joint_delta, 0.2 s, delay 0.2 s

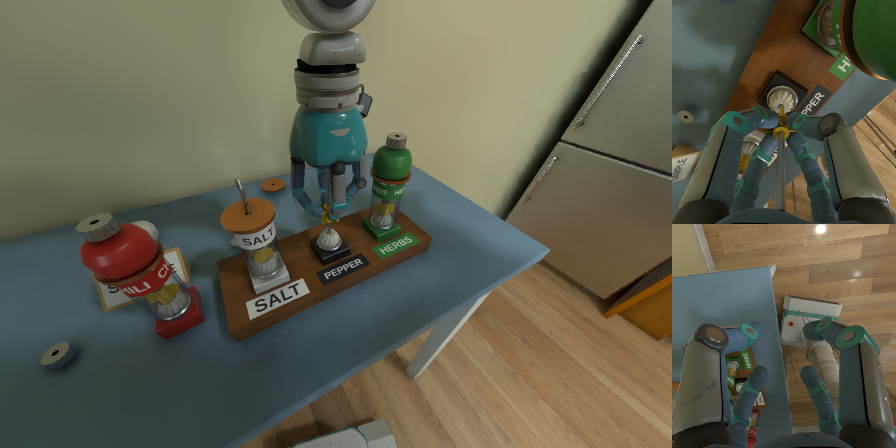R joints 77 110 -70 131 -71 85 76, 296 -414 1124, -1 0 -100, -80 59 1, 49, tips 0 -31 123, 32 0 123, 0 31 123, -32 0 123. L joints 91 9 -92 78 -87 71 -1, 396 -64 941, 0 0 -100, 6 -100 0, 14, tips 0 12 123, 15 0 123, 0 -15 123, -12 0 123. Torso joints 527. Base. Head -13 42. Camera 158 -18 1127, 73 -16 -67, -22 -98 0

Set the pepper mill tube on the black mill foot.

R500500500500500500500501t500500500i500500500m500500500r500500500 L517512514514513514503522t500512500i510500500m500490500r487500500 B500500500 E500499
